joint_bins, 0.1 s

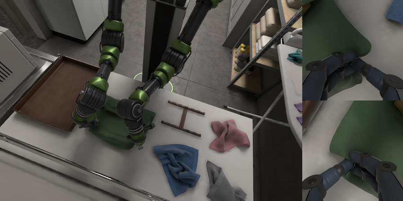R joints -14 36 64 -33 -80 -121, 706 -120 910, -2 1 -100, -71 71 2, 0, tips 0 -7 145, 12 2 147, -12 4 147. L joints -15 35 66 -33 -80 -120, 703 117 909, -1 -2 -100, 71 71 -2, 0, tips 0 7 145, 12 -4 147, -12 -3 147. Torso joints 649. Base. Camera 864 177 1628, -48 -8 -87, -32 94 9

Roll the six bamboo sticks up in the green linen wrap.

128 125 135 128 129 127 0 128 128 128 128 128 128 128 128 128 128 125 134 127 129 127 0 128 128 128 128 128 128 128 128 128 128 128 128 128
